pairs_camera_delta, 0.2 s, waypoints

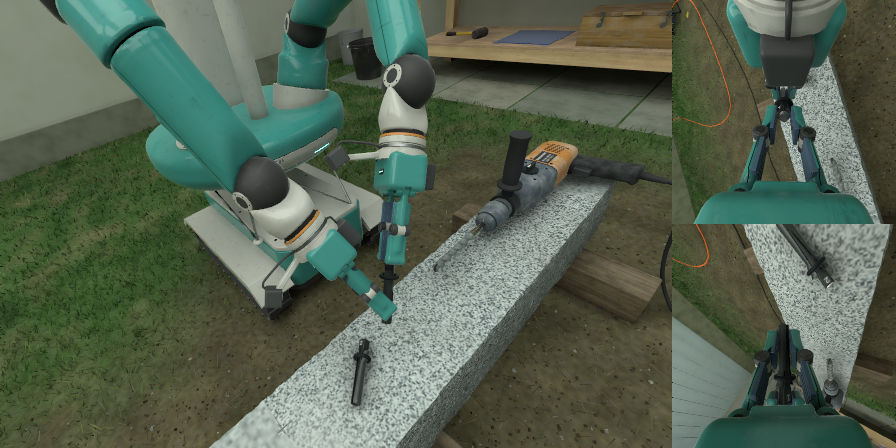R 63 114 467, 68 70 21, -24 -6 97, 13. L 78 39 465, -9 99 5, -21 -7 98, 17. Camera 762, -15 -78 -61

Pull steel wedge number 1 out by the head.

R: position x=+0 y=+2 z=+0 rotation rx=-0.1 ry=+0.0 rz=+0.2 grip=-13 | L: position x=+0 y=-3 z=-1 grip=+17
